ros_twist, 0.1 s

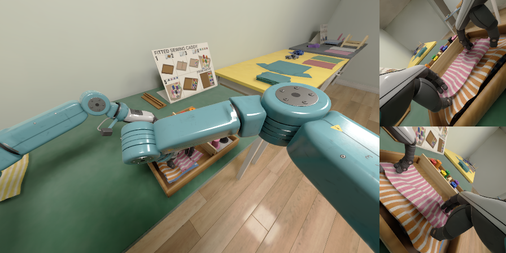R 481 38 814, 0 0 -100, 75 -66 0, 58, tips 16 19 125, 22 92 125, 4 93 126. L 604 162 820, 8 -9 -99, -48 87 -12, 22, tips 15 -29 124, 21 -65 125, 4 -67 126. Base. Head 0 42. Camera 230 0 1198, 74 0 -67, 0 -100 0

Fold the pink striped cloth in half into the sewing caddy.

right_twist: {linear: {x: 0.000, y: 0.005, z: 0.010}, angular: {x: 0.00, y: 0.00, z: 0.00}}
right_gripper: {position: 0.069}
right_thumb: {thumb_x: -0.005, thumb_y: -0.023, thumb_z: -0.004}
right_index: {index_x: 0.000, index_y: 0.000, index_z: 0.000}
right_middle: {middle_x: 0.000, middle_y: 0.000, middle_z: 0.000}
left_twist: {linear: {x: -0.005, y: 0.007, z: 0.008}, angular: {x: 0.02, y: 0.02, z: 0.00}}
left_gripper: {position: 0.056}
left_thumb: {thumb_x: 0.004, thumb_y: 0.012, thumb_z: 0.005}
left_index: {index_x: 0.006, index_y: -0.016, index_z: 0.004}
left_middle: {middle_x: -0.004, middle_y: 0.011, middle_z: -0.003}
cmd_vel: {linear: {x: 0.000, y: 0.000}, angular: {z: 0.00}}
head: {pan: 0.00, tilt: 0.00}
